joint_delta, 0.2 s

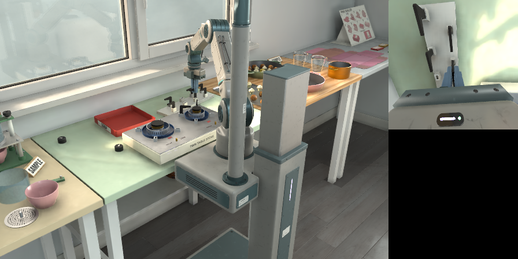R joints 33 46 8 75 -6 60 -122, 599 -297 80, -1 0 -100, -99 -12 1, 5. Torso joints 482. Base. Camera -801 1013 795, 66 -61 -44, -69 -73 -1

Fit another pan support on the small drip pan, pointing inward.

R501454498525508520524495 B500500500
